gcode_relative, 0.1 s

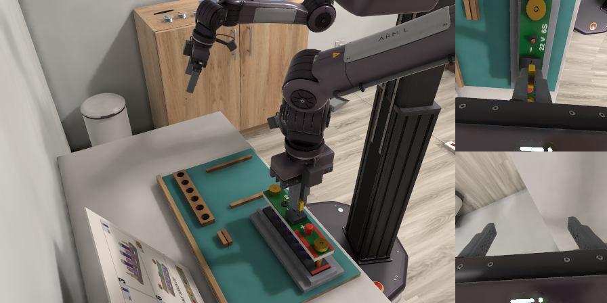R 498 -180 153, 37 0 -93, 0 100 0, 110. L 302 376 149, 0 0 -100, -95 -32 0, 8. Base. Camera 487 922 717, -7 -79 -61, -99 11 -3

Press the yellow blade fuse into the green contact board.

T2 G91 G1 X0.0 Y0.1 Z-0.6 A-0.1 B0.2 C0.1 S0.0
